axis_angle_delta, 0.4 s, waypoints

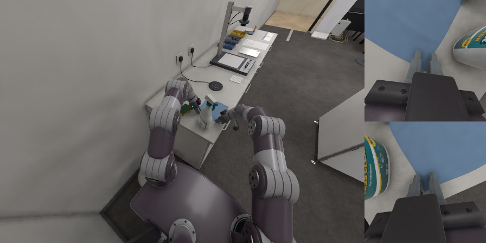R 577 123 18, 14 45 -88, 96 -30 0, 18. L 570 279 18, 18 -43 -88, -92 -38 0, 18. Camera 2 42 727, 48 33 -81, 57 -82 0

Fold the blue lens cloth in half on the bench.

right position: 0.3 -0.1 -0.2; rotation: 0.41 0.88 -0.23 0.6; gripper: 0.6
left position: 0.2 0.1 -0.4; rotation: -0.79 0.17 0.59 0.4; gripper: 0.7
